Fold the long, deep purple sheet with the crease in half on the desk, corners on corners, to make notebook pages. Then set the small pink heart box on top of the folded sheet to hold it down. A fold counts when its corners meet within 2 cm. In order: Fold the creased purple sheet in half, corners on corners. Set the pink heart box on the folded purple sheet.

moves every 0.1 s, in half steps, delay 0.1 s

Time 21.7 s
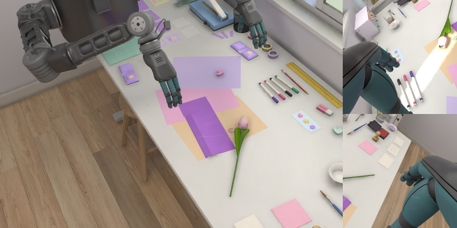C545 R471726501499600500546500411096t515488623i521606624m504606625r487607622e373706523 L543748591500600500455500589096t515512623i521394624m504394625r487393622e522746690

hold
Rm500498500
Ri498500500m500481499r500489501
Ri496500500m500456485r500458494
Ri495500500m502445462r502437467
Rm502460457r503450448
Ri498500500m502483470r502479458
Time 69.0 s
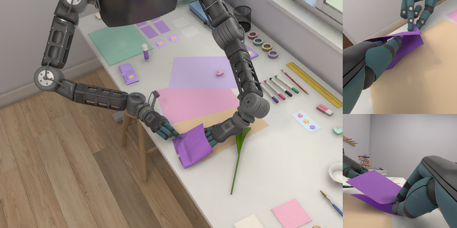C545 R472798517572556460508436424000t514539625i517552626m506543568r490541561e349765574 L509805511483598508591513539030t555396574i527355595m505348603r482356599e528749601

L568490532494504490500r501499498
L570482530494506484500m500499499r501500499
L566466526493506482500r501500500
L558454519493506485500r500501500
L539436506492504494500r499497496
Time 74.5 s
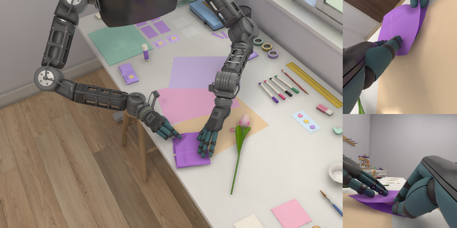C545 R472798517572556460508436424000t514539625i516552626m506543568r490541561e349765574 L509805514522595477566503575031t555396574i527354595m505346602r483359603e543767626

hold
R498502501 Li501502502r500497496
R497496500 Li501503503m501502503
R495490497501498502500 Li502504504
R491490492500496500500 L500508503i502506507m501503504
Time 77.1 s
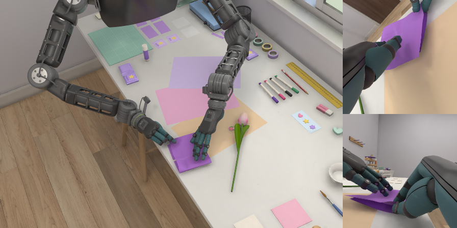C545 R466798511575557466515436425000t514540625i516552626m506543568r490541561e344761573 L502803507523595477566502575027t555396574i528361602m505346602r483358601e537765619

L502518493i499497496
L498496501
L490472506i498501501
L464462510i499501501
L441470510
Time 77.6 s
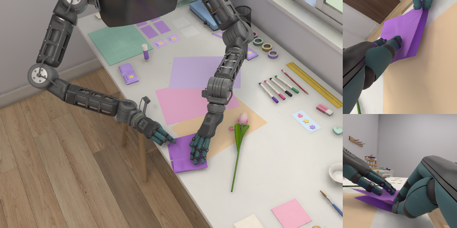C545 R466798511575557466515436425000t514540625i516552626m506543568r490541561e344761573 L501802506522595477566503575030t555396574i526356596m504346602r483358601e537765618

L446498501
L470520489
L492528481
L499526480
L503524485
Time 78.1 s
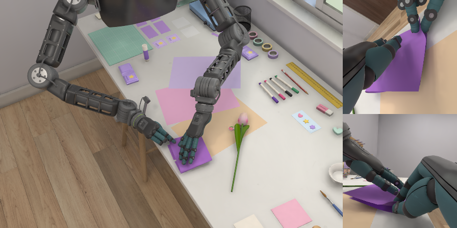C545 R466798512575557466515436425000t514540625i516552626m506543568r490541561e344761573 L492803505523595477566502575030t555396574i526357596m504346602r483358601e531766615

L502522493
hold
Li500501502r500501500
Li501502503m500502502r499497495
Lr499496494
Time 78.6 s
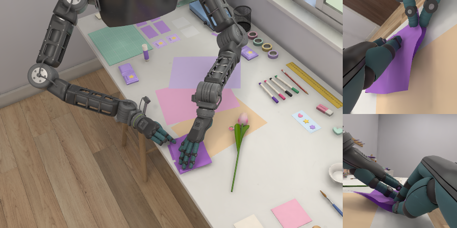C545 R466798511575557466515436425000t514540625i516553626m506543568r490541561e344761573 L492806503521595476566504575031t555396574i526355595m505345601r483359602e531766615

Li501502503r499495492
Li501503504m500502502r500497495
Lr500501500
hold
R500498503 L503510503i501504504r500501501
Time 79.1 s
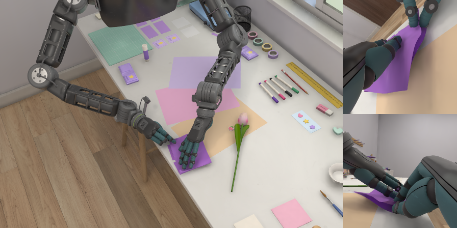C545 R466798511575557466515436425000t514540625i516553626m506543568r490541561e344761573 L492806503521595475566505575030t555396574i527355595m505347602r483359603e531766615

R497492503500498500500 Li501504505m499502501r500496494
R493490501500494500500 L503510503r499495493
R486492496500490500500 Lm499501501r499495492
R482498494500488500500 Li500503503m500501502r499496494
R481500493500490500500 Li500503504r500501500
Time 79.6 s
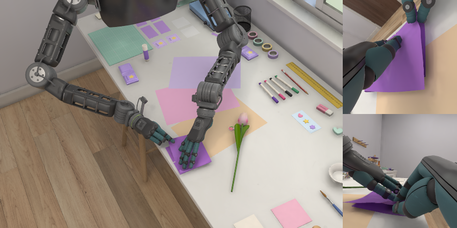C545 R464797511577557471519436426000t513540625i516553626m506543568r490541561e342759573 L492806503521595475566505575030t555396574i527355595m504348602r482357600e531766615

R486500496500492500500 Li500505505m500500501r500501500
L504508502505498496500r500501500
Lr500496495
Li500505505r500495493
Lr500495492
L504510505i500506506r500496493
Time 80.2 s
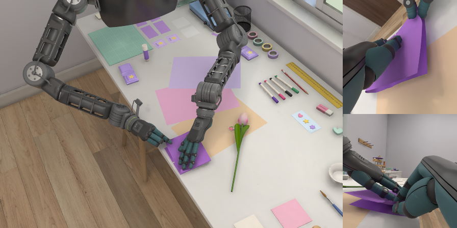C545 R463797510578557473522436427000t513540625i516553626m506543568r490541561e341759574 L492806503521595475566505575030t555396574i527356595m504347602r483357600e531766615

R498500501 Lr500500499
R494500500500498500500 Li499506507m499500500r500501500
R490500498500494500500 Lr500501501
R489502496500492500500 Lr500501500
R489502496500494500500 L505510503m500500499r499496494
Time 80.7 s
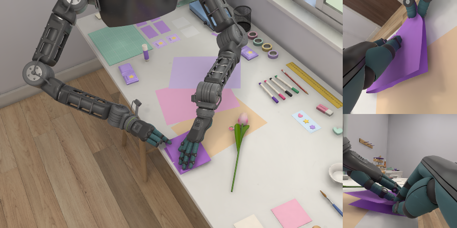C545 R461797509578557475524435427000t513540625i516553626m506543568r490541561e340759574 L492805503521595475566505575030t555396574i527356596m504347603r483359602e531766615

L507508502r499495493
L509504498r499495492
L510504494m501500500r500496493
L511504488i499506507r500500499
L514506486i497506506
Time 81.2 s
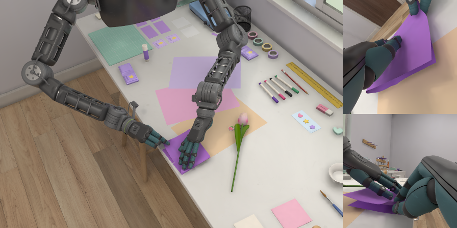C545 R460797509579557477525435428000t513540625i516553626m506543568r490541561e339758574 L492805502521595476567505574030t555396574i530357597m504347602r482356599e530765614

L513508484i496506506r500501500
L511512488r500497496
L509514492i494505506
L510516497m499500500
Li493506506
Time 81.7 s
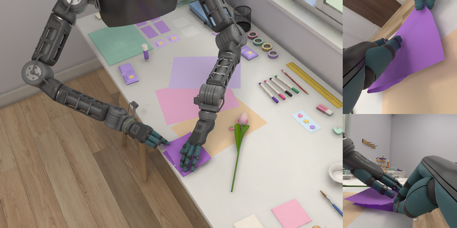C545 R461797509579557476525435428000t513542624i516554626m506543568r490541561e339758574 L493805499520595475567505574030t555396574i530356596m505346601r483359602e529764612

hold
Li493507507m500500501
L508510501m500501502
Li493507508
hold
